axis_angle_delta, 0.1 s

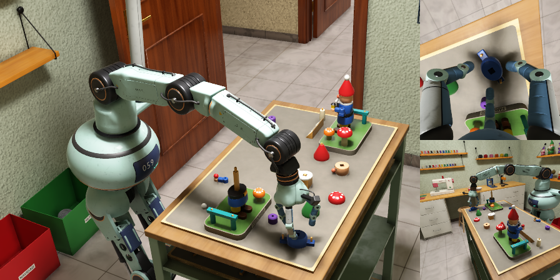R 723 -161 71, 17 -2 -99, -75 -65 -12, 65, tips 0 -41 146, 36 20 146, -35 20 146. Base. Camera 1229 -1314 1126, -47 71 -52, 86 51 -9

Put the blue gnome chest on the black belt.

position: 0.0 0.0 -0.1; rotation: -0.08 -0.82 -0.56 0.3; gripper: 6.6; thumb: 0.0 0.0 0.0; index: 0.0 0.0 0.0; middle: 0.0 0.0 0.0
base: 0.0 0.0 0.0
